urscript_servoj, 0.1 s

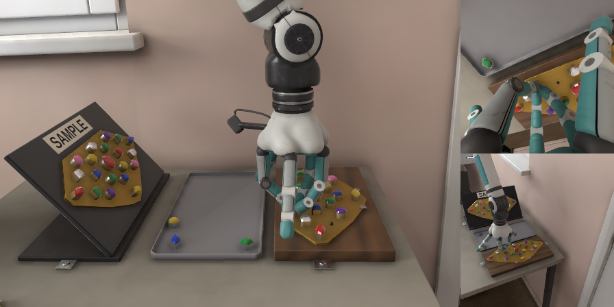R joints -11 63 84 0 33 1, 637 112 785, 0 0 -100, 98 17 0, 2, tips 0 -7 144, 106 -34 136, 6 7 146, -7 8 146, -108 -35 134. Torso joints 758. Base. Camera 598 -587 1100, -8 95 -31, 100 6 -5
servoj([-0.1904, 1.0925, 1.4670, -0.0016, 0.5812, 0.0167])
rq_move(251)
set_thumb([0.000, -0.007, 0.144])
set_index([0.106, -0.034, 0.136])
set_middle([0.006, 0.007, 0.146])
set_ring([-0.007, 0.008, 0.146])
set_little([-0.108, -0.035, 0.134])
set_torso([0.758])
set_base([0.000, 0.000, 0.0000])

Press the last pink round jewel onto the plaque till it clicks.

servoj([-0.1907, 1.1391, 1.4338, -0.0022, 0.5693, 0.0175])
set_thumb([0.000, -0.008, 0.145])
set_index([0.113, -0.036, 0.130])
set_middle([0.004, 0.006, 0.145])
set_ring([-0.006, 0.008, 0.146])
set_little([-0.113, -0.037, 0.130])
